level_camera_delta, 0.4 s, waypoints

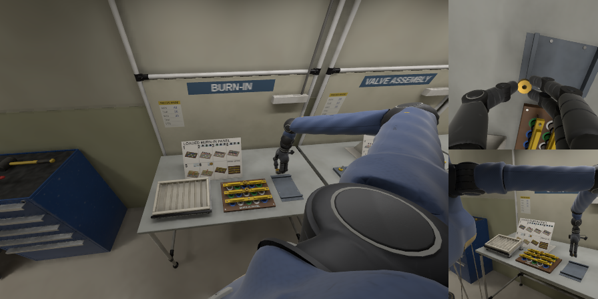R 385 805 740, 0 100 0, 22 0 -97, 19, tips 0 -22 175, 15 20 177, -15 20 177. Base. Camera 889, 0 64 77, 100 0 0

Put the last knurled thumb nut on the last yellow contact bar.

R394490402498490500485t500507498i500495498m500494498
